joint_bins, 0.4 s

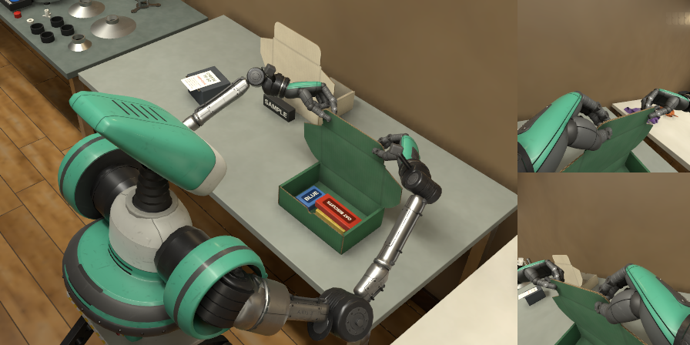R joints 60 25 -19 78 84 -61 13, 662 -89 1053, -2 84 -54, 93 21 30, 0, tips 16 38 124, 23 55 126, 6 51 125, -10 40 65, -21 39 59. L joints 62 29 -25 80 89 -56 14, 659 81 1056, -2 -85 -53, -93 21 -31, 0, tips 16 -41 124, 23 -57 125, 6 -53 125, -10 -40 64, -21 -39 57. Torso joints 205. Base. Camera -351 -783 2066, 49 55 -68, 75 -66 1

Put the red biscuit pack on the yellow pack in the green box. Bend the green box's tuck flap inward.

91 127 145 160 138 157 69 0 128 132 126 127 124 126 128 126 127 128 128 126 128 128 126 91 127 148 158 138 158 66 0 127 128 128 128 129 128 128 128 128 128 128 125 128 128 126 128 128 128 128
